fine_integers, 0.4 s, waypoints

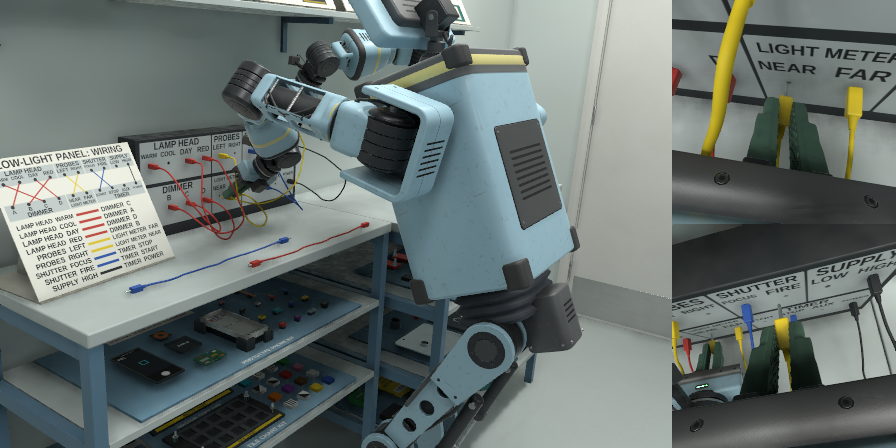R 605 -114 1131, 62 0 -79, -1 -100 0, 11. L 642 52 935, 74 18 -65, 1 -97 -26, 11. Base. Camera -550 1263 1338, 55 -79 -27, -81 -58 5
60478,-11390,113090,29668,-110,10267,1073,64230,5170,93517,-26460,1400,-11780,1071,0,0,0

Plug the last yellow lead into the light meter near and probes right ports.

60474,-11387,113094,29670,-108,10267,0,65276,5228,93446,-26463,1404,-11781,0,-5,-1,0
